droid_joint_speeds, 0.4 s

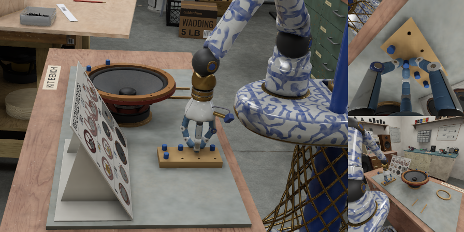R joints -55 34 -21 116 21 34 -1, 388 253 49, 1 0 -100, 94 35 1, 16, tips 0 -15 146, 14 8 146, -14 9 146. Torso joints 578. Base. Camera 660 1609 796, -13 -89 -43, -99 11 7

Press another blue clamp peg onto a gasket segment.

[0.00, 0.00, 0.00, 0.00, 0.00, 0.00, 0.00, 1.00, 0.000, -0.001, 0.001, 0.003, 0.000, 0.001, 0.013, -0.007, 0.000, 0.000, 0.000, 0.000, 0.000]
